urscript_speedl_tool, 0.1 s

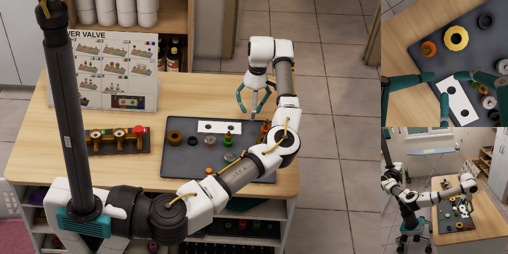R 226 1387 1346, -1 100 0, -89 -1 -46, 36, tips 0 -24 199, 21 12 200, -21 12 199. Base. Camera 1495, 1 74 68, 100 -1 0

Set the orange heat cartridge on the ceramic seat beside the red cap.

speedl(in_tool([0.047, -0.119, 0.038, 0.00, 0.00, 0.00]), a=5)
rq_move(203)
set_thumb([0.000, 0.000, 0.000])
set_index([0.000, 0.000, 0.000])
set_middle([0.000, 0.000, 0.000])
set_base([0.000, 0.000, 0.00])
